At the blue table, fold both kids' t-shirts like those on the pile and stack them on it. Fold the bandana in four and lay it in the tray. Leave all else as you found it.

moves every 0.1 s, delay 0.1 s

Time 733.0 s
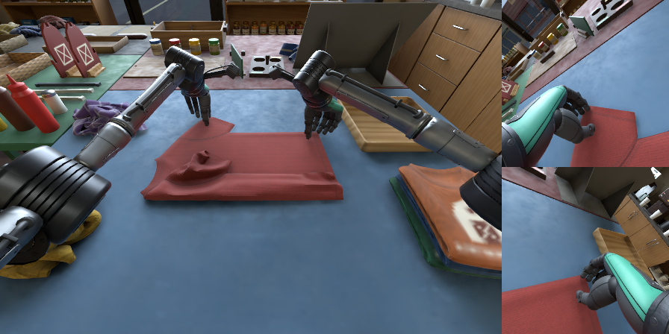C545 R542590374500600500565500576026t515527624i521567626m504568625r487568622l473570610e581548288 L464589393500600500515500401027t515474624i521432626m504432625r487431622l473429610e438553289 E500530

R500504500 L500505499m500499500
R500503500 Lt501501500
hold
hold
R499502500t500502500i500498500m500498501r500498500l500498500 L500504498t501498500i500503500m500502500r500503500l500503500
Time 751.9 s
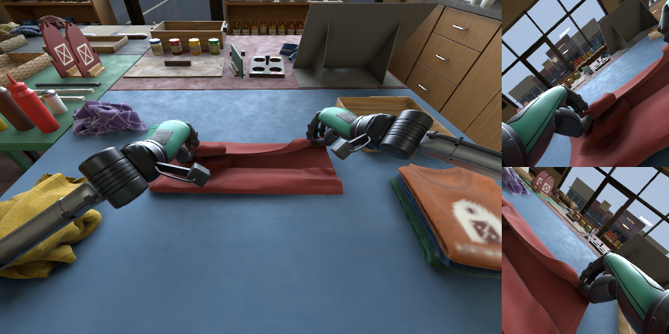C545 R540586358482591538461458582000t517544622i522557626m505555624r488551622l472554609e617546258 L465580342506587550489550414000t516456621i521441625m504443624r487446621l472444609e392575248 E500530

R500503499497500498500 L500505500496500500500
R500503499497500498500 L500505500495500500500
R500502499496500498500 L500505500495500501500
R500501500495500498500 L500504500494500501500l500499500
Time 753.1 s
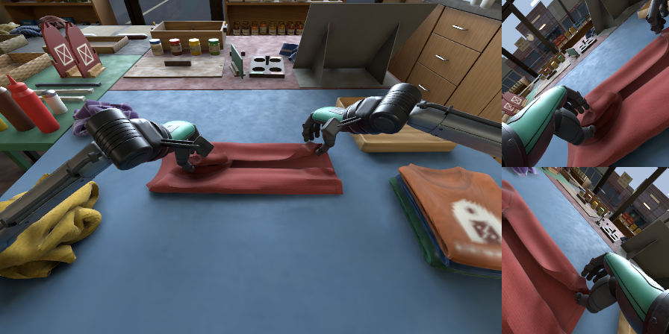C545 R540588357493599515459483590035t515522624i521572625m504571625r487572621l472572609e612542266 L465584341502598520488521403035t515478624i521428626m504429625r487428621l472426609e397572258 E500530

R500499496491503496500 L501500497490500501500
R500500495492504497500 L502501496491500501500
R500500495493504497500 L501500495492500501500
R501500494494504498500 L502499494494500501500
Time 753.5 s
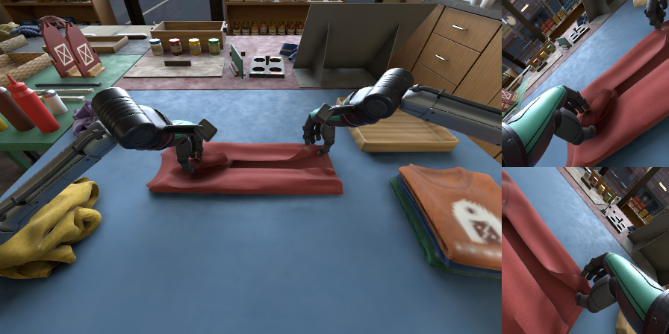C545 R540588355499600502463498593035t515522624i521572625m504572625r487573621l472574609e609540270 L466585339501600506487506401035t515478624i521428626m504429625r487427621l472426609e400571262 E500530

R501499493496504498500 L501499493495500501500
R502499491497503499500 L502500490496500501500
R502499489497503499500 L502500488497500501500
R503499486498504499500 L503500485497500500500
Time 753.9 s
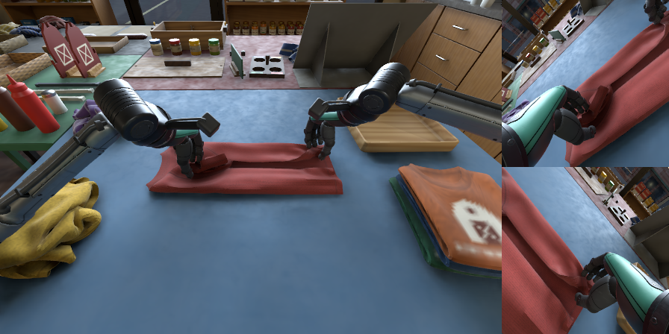C545 R541588351501600495469505595035t515522624i521572625m504572625r487573621l472574609e609539270 L467585335500600498487498401035t515478624i521428626m504429625r487427621l472426609e401571264 E500530

R503499485498505499500 L502500484497500500500
R504500484498504500500 L502499483497500501500
R503500485498503500500 L502499484
R503500486498503499500 L502499485498500500500
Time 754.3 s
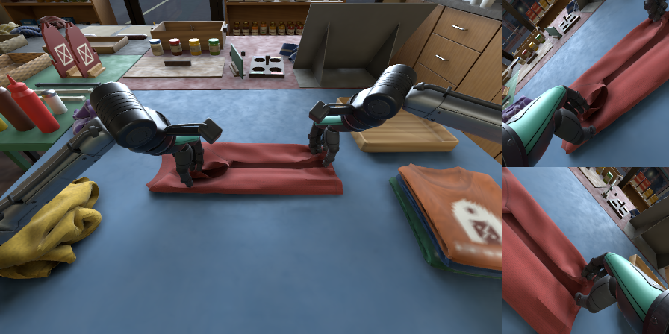C545 R542588345502600492474508596035t515522624i521572625m504572625r487573621l472574609e611539268 L468585328499600494488494401035t515478624i521428626m504428625r487427621l472426609e401571263 E500530

R503499488499503499500 L501499487498500500500
R503498489 L500499489
R502495491 L500496491500500500500
R501491492501500501500 L499492492501500500500
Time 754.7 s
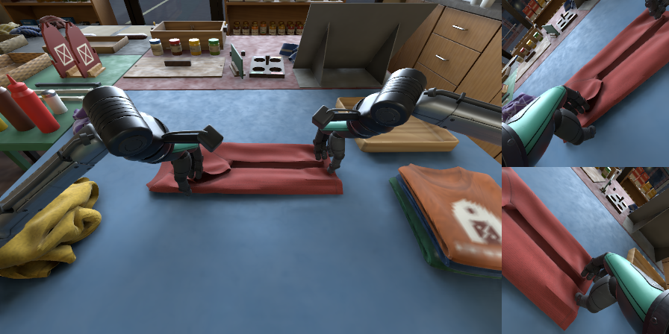C545 R543587340502600491478510597035t515522624i521572625m504572625r487573621l472574609e613539265 L468584323499600492488492401035t515478624i521428626m504428625r487427621l472426609e400571262 E500530

R502485493503500501500e505492493 L498486493502500500500
R502480494504500501500 L498480494503500500500
R502477494504500501500 L497477494504500499500
R501478494504500501500 L497478495504500499500
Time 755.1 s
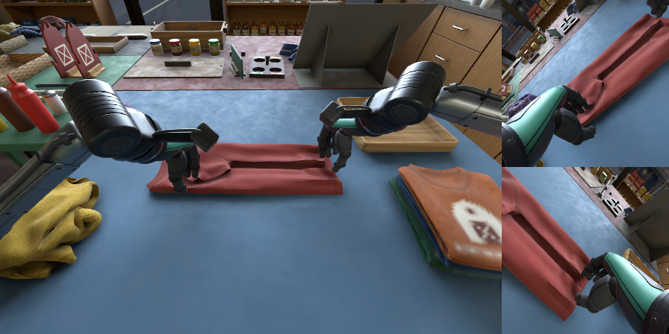C545 R544582337501600495478506597035t515522624i521572625m504572625r487573621l472574609e616536262 L468579320499600495488495401035t515478624i521428626m504428625r487427621l472426609e399570262 E500530

R501481496503500501500 L497482497503500500500
R500485498503500500500 L498486498502500500500
R500491499 L499492499
hold
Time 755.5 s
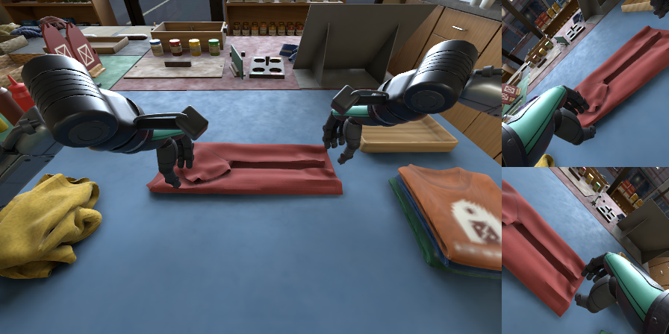C545 R544574336500600500478500598035t515522624i521572625m504572625r487573621l472574609e618535260 L466571319500600500488500401035t515478624i521428626m504428625r487427621l472426609e398568263 E500530

hold
hold
R505497498 L506499502501503500500t500505500i500495500m500495500r500495500l500495500
R510494496500499501500 L512499504501506500500t500508500i500493500m500492500r500493500l500492500
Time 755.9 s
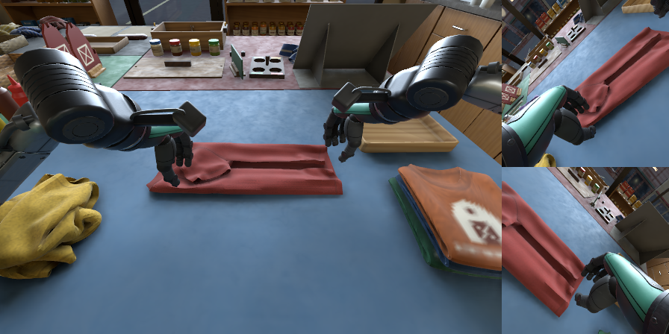C545 R545573336500600500478500598035t515522624i521572625m504572625r487573621l472574609e618534259 L467571319500600500487500401035t515478624i521428626m504428625r487427621l472426609e398568263 E500530

R515491495 L517500506500509500500t500507500
R518491494500499500500 L520500508500510500500
R520489494 L523500510501512499500
R522488493500499500500 L526499511501513499500
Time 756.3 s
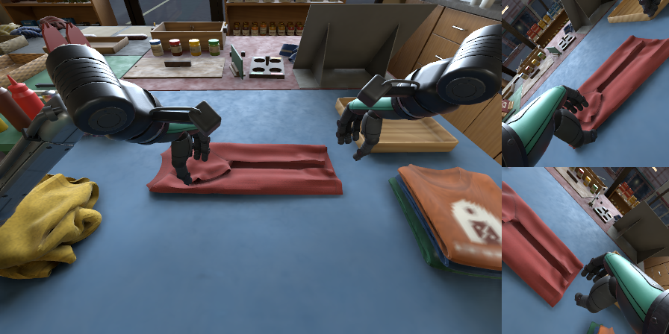C545 R551569334500600500477500597035t515522624i521572625m504572625r487573621l472574609e621534254 L474570322500600500474500403050t515485624i521421626m504421625r487421621l472418609e402568266 E500530

R524487492499498500500 L528500511501515499500
R526486492 L530499511501516499500
R526485492500498500500 L530500511501516499500
R526485491 L530499512501516499500e516496514
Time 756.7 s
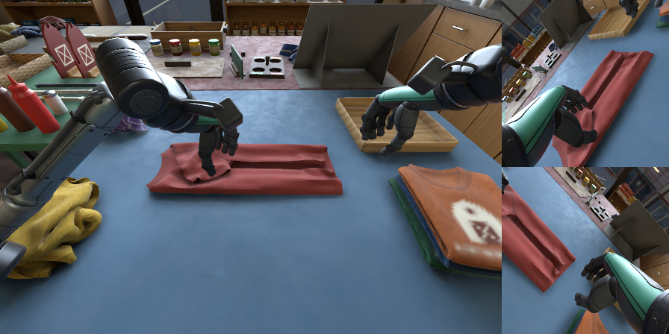C545 R562564331500600500475500597035t515522624i521572625m504572625r487573621l472574609e624532246 L486570327501600501453501412050t515486624i521421626m504421625r487421621l472418609e409568272 E500530

R526486491500499500500 L530500511501516499500
R526487491499498500500 L529500511501516499500
R524486492 L528499510501515499500
R523487491500499500500 L526500508501514499500
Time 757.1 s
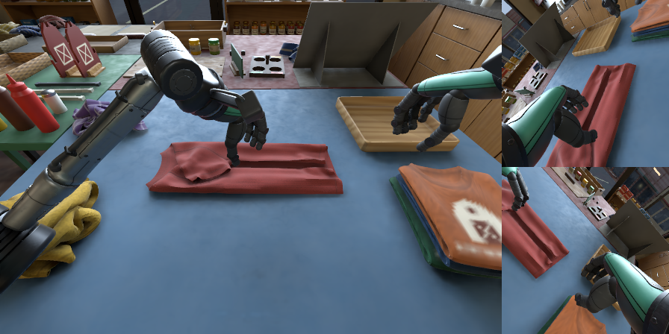C545 R573557327500600500472500596035t515522624i521572625m504572625r487573621l472574609e627531237 L499570332501600501434502425050t515486624i521421626m504421625r487421621l472418609e417566278 E500530

R521488492500499500500 L525500507501514498500
R519490492500498500500 L524502507501514498500
R515492493 L525503507501514499500
R513493494 L525505507501515499500
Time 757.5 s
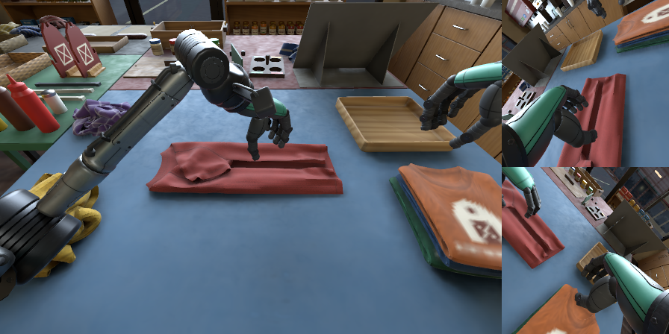C545 R582553323499600500470499595035t515522624i521572625m504572625r487573621l472574609e628530229 L511571336503600502418504443050t515486624i521421626m504421625r487421621l472418609e427565283 E500530

R511494494500499499500 L526507507501516499500
R509495494 L526508507501516499500
R508495494499499500500 L526509506501515499500
R508495495499499500500 L525509506501515498500
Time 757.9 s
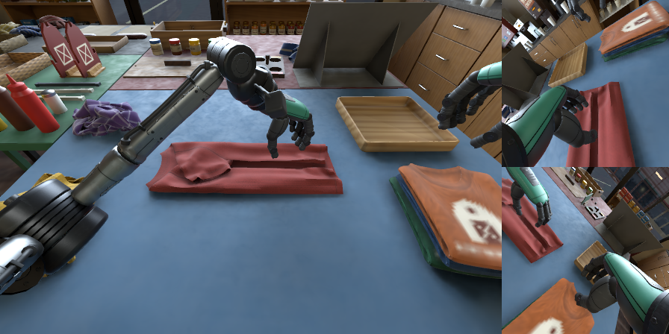C545 R586551321500600501469500595035t515522624i521572625m504572625r487573621l472574609e629530226 L521574338504600502408504461050t515486624i521421626m504421625r487421621l472418609e434563285 E500530

R508496495500499500500 L524509506500515498500
R507496495500499500500 L523510506500514499500
R506496495500499500500 L522510505501513499500
R505497495500499500500 L520509504501512499500
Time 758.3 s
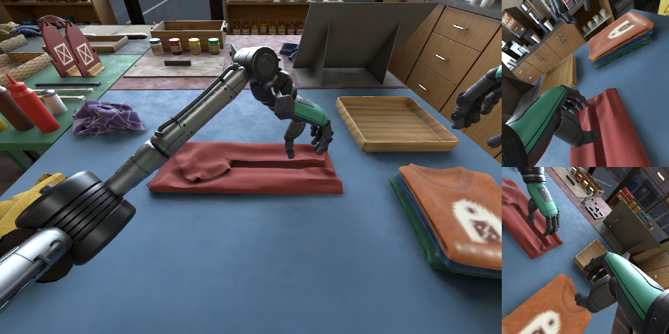C545 R589549319500600500468500595035t515522624i521572625m504572625r487573621l472574609e629530224 L531578341506600501402506482050t515486624i521421626m504421625r487421621l472418609e444561287 E500530

R504497495 L517508503500510499500
R504498496500499500500 L514507503500509499500e515489502
R503498497 L511505502501507499500e510488503
L508504502501505499500e508491502
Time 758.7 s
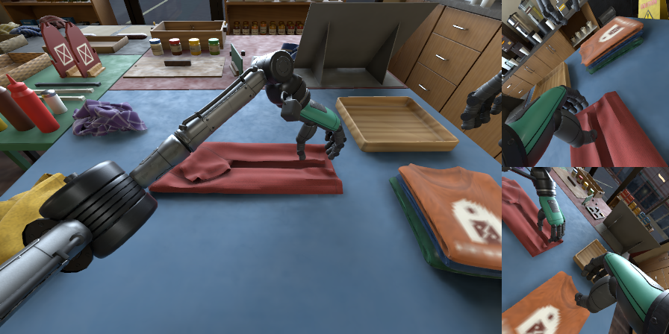C545 R591548318500600500466500594035t515522624i521572625m504572625r487573621l472574609e629530222 L538582343507600500400507497050t515486624i521421626m504421625r487421621l472418609e453558288 E500530

L504502501e505496501
L501500500500501500500e501499501
hold
hold
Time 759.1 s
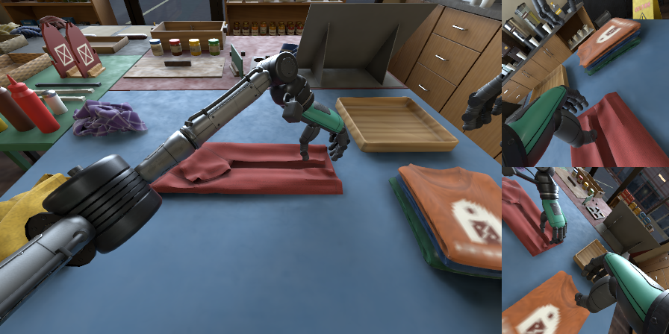C545 R591548317500600500466500594035t515522624i521572625m504572625r487573621l472574609e629530221 L540583343507600500400507501050t515486624i521421626m504421625r487421621l472418609e455555288 E500530

L500499500
hold
L500501500
L500504500
L500508500e498499500
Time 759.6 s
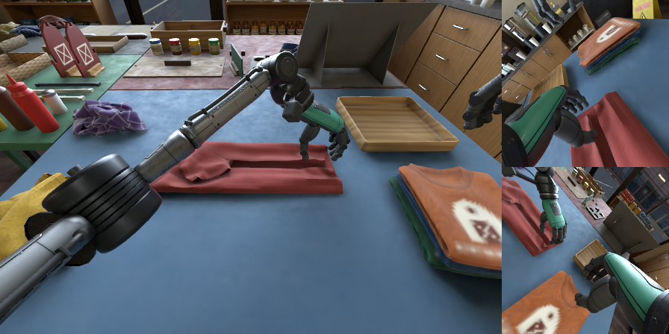C545 R591548317500600500466500594035t515522624i521572625m504572625r487573621l472574609e629530221 L540583343507600500400507501050t515486624i521421626m504421625r487421621l472418609e455555288 E500530

L500510500e497498501
L500510501e497499501
R500500499 L500512501e498501501
L500510501e498500500
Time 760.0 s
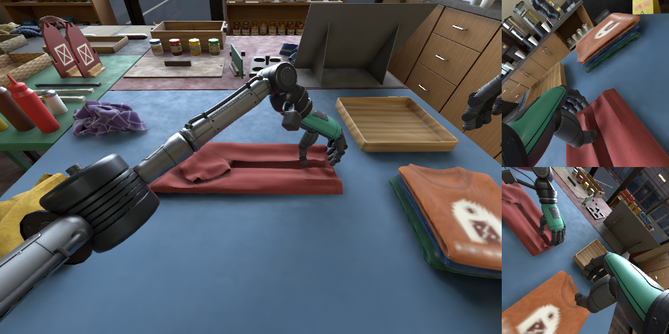C545 R591548317500600500466500594035t515522624i521572625m504572625r487573621l472574609e629530221 L540587343507600500400507501050t515486624i521421626m504421625r487421621l472418609e454555289 E500530

L500508500e498499500
L500505500e498499500
L499505500
hold
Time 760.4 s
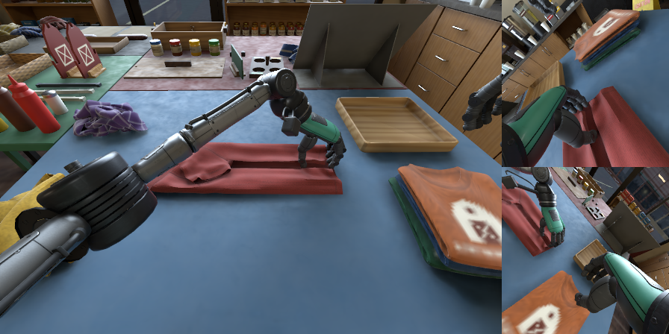C545 R591548317500600500466500594035t515522624i521572625m504572625r487573621l472574609e629530222 L540589344507600501400507501050t514486624i521421626m504421625r487421621l472418609e454554289 E500530

Lt501500500
hold
Lt501496500i500502500m500501500r500505500l500505500
L499505500t501489499i500505499m500503499r500506500l500507500
L498505500t501483498i500508499m500505499
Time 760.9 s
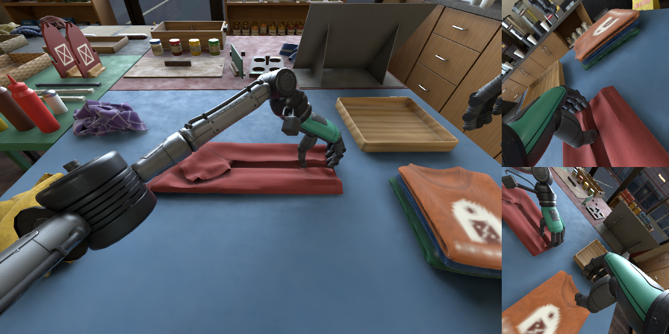C545 R591548317500600500466500594035t515522624i521572625m504572625r487573621l472574609e629530221 L540589344506600501400506501049t515485624i521421626m504421625r487421621l472419609e454554289 E500530

L498505500t501482497i500508499m500505499r500503500
L498504500t501485497i500507499m500505499r500503500l500503500
Lt501490498i500507499m501505499r500505500l500504500
L499502500t501493499i500506499m500505500r500505500l500505500
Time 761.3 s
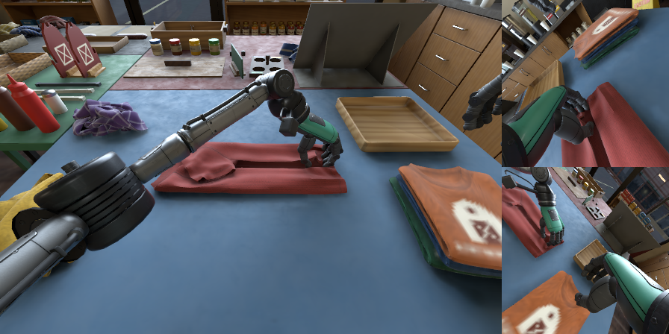C545 R591548317500600500466500594035t515522624i521572625m504572625r487573621l472574609e629530221 L539590344506600500400506501025t516468622i521430624m504426624r487427621l472425609e453555289 E500530

L498501499i500505500m500505500r500505500l500505500
L498501499t500496500i500504500m500504500r500504500l500504500
L498501500t500496500i500504500m500504500r500504500l500504500
L497501500t500495499i500504499m500504500r500504500l500504500
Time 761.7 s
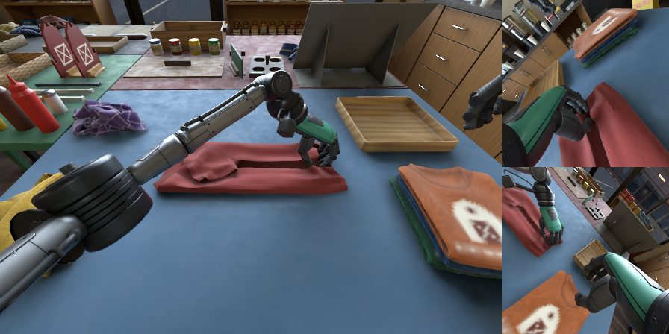C545 R591548317500600500466500594035t515522624i521572625m504572625r487573621l472574609e629530221 L538590344507600500400507501013t516462621i521436624m504432624r487433621l472431609e452555289 E500530

L497501500t500495499i500504499m500504500r500504500l500504500
L497501500t500495499i500505499m500504500r500504500l500504500
Lm500504500
L498501500t500496499r500503500l500502500
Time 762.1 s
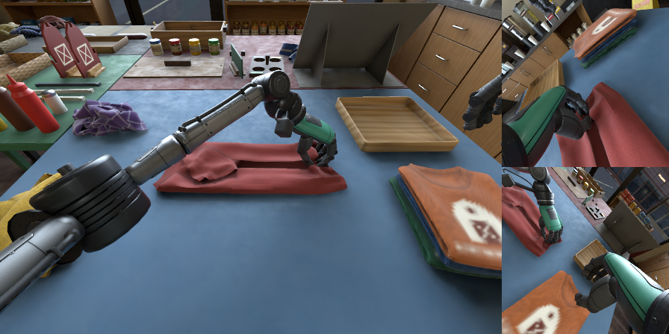C545 R591548317500600500466500594035t515522624i521572625m504572625r487573621l472574609e629530221 L537590344507600500400507501005t516458620i521440623m504435624r487438621l472436609e451555289 E500530

L498501500i500504499m500504499l500502500
L497501500t500495498m500504499r500502500l500502500
L497501500r500502500l500502500
Li500504499
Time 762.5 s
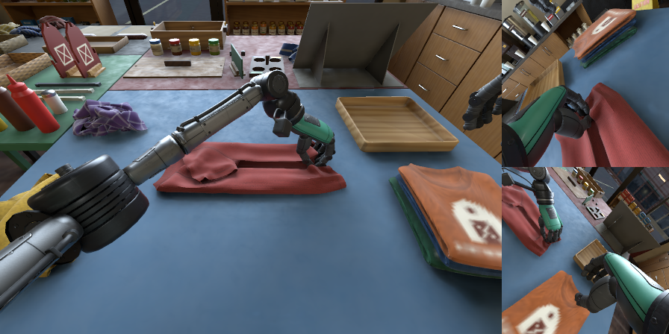C545 R591548317500600500466500594035t515522624i521572625m504572625r487573621l472574609e629530221 L537590344507600500400507501002t516457621i521442623m504439624r487441621l472439609e450556289 E500530

Lm500502500
Lr500501500l500501500
L499501500i499505499
Lt500495498m501502499r500501500
Lr500501500l500501500
Lt501494498m500503499
Li500505499r500501500
hold
Ll500501500
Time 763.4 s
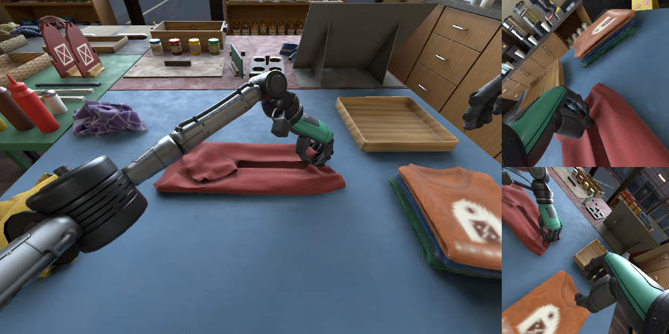C545 R591548317500600500466500594035t515522624i521572625m504572625r487573621l472574609e629530221 L536590344507600500400507501000t516457621i521442624m504441624r487443621l472441609e450556289 E500530

Lt501493498i500506498r500501500
hold
L499498500500500503500
L499494500500500505500t500492497r500501500l500501500
L500489500500500507500i500507498m500503500
L500485499500500508500
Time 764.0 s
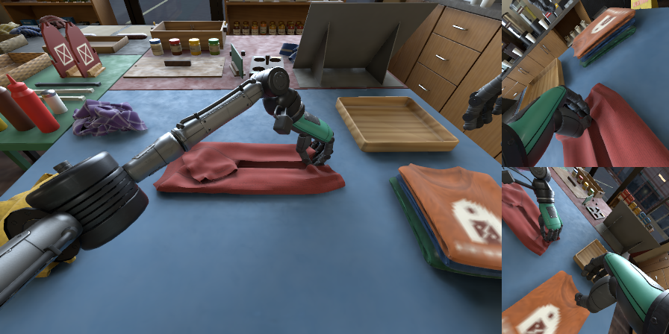C545 R591548317500600500466500594035t515522624i521572625m504572625r487573621l472574609e629530221 L536589344504600500400504500000t516457621i521442624m504442624r487444622l472442609e451554289 E500530

L498482499500500509500r500501500e509477504
L497482500500500509500t501492497i499507498l500501500e507474504
L497481500500500507500m501502499r500501500e505474504
L496482500500500506500t501491497i499508498e502477503
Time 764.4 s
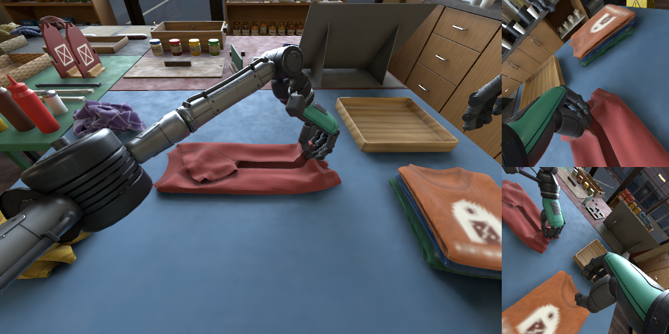C545 R591548317500600500466500594035t515522624i521572625m504572625r487573621l472574609e629530221 L535582344491600500400491500000t516457621i521443625m504443624r487445622l472443609e454545291 E500530

L494481500500500504500r500501500e498479502
L492482500500500502500m500503499e495482502
L489481500500500502500t501490496r500501500l501501500e492485501
L487481500i500508497r500501500
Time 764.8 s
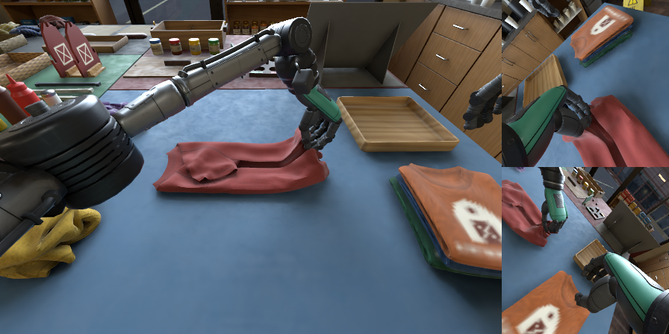C545 R591548317500600500466500594035t515522624i521572625m504572625r487573621l472574609e629530221 L532575344485599500401485500000t516457622i521443625m504443624r487446622l472444609e454536292 E500530

L485481500
L483481500500500501500l500501500
L482483500i499508497
L481484500
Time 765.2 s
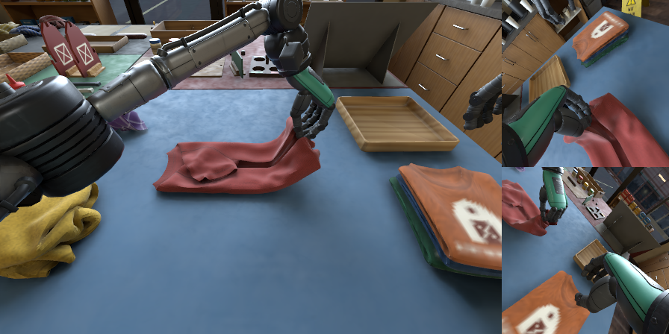C545 R591548317500600500466500594035t515522624i521572625m504572625r487573621l472574609e629530221 L525566344483599500401483500000t516457622i521443625m504444624r487447622l473445609e448532292 E500530

L480486500
L479488500500500498500
L476489501500500496500
L473489501499500494500
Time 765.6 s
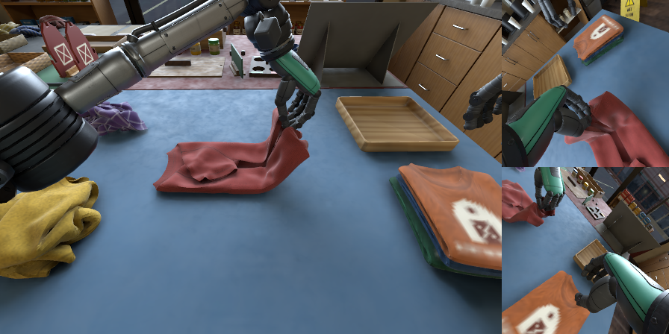C545 R591548317500600500466500594035t515522624i521572625m504572625r487573621l472574609e629530221 L517561344484599500401484500000t516457622i521443625m504444624r487447622l473446609e442531292 E500530

L471490500499500492500
L471492500500500491500
L471494501500500491500
L471496501499500491500
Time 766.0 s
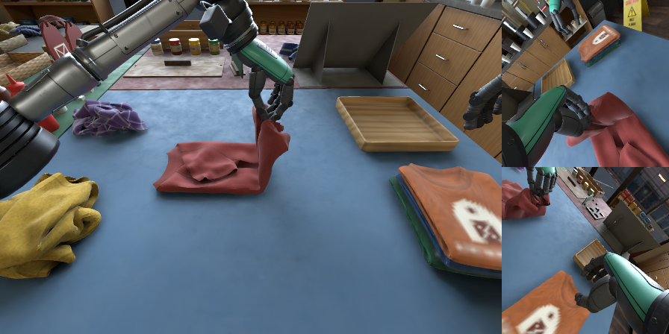C545 R591548317500600500466500594035t515522624i521572625m504572625r487573621l472574609e629530221 L506557344495600500400495500000t516457622i521443625m504444624r487447622l473446609e429535291 E500530

L471499500499500490500
L471502500500500490500
L471505500500500489500
L470508500499500488500
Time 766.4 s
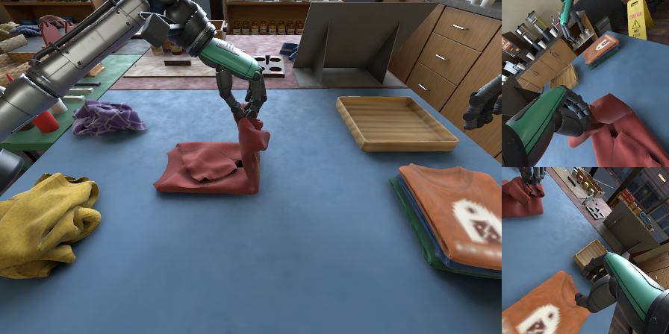C545 R591548317500600500466500594035t515522624i521572625m504572625r487573621l472574609e629530221 L494556344510600500400510500000t516457622i521443625m504444624r487447622l473446609e417541286 E500530

L470510501499500487500
L472510501500500487500e478516483
L474511500500500488500e481514484
L476511500499500489500e485514486
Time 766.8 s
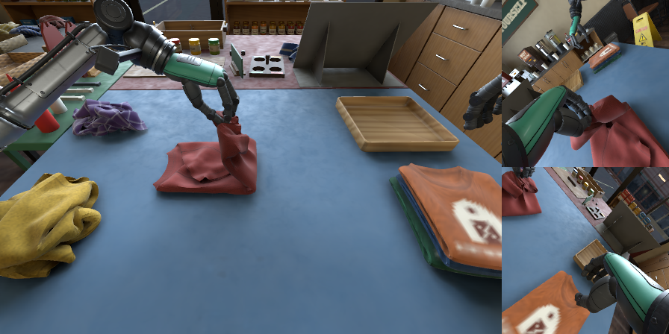C545 R591548317500600500466500594035t515522624i521572625m504572625r487573621l472574609e629530221 L483560344528596500404528500000t516457622i521443625m504444624r487447622l473446609e407549279 E500530

L479513500499500491500e489514488
L481514501500500491500e491513488
L482515500500500491500
L482517499499500492500
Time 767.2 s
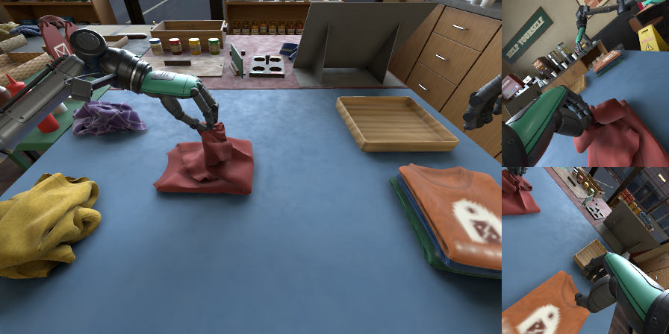C545 R591548317500600500466500594035t515522624i521572625m504572625r487573621l472574609e629530221 L474565344542591500409542500000t516457622i521443625m504444624r487447622l473446609e401555273 E500530

L484517500499500493500
L486516500500500494500
L489513500500500496500
L493509500500501497500
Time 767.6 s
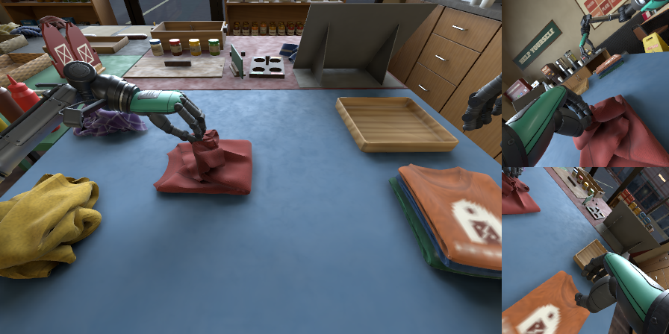C545 R591548317500600500466500594035t515522624i521572625m504572625r487573621l472574609e629530221 L467573344553585500415553500000t516457622i521443625m504444624r487447622l473446609e399561269 E500530

L497505500
hold
hold
hold
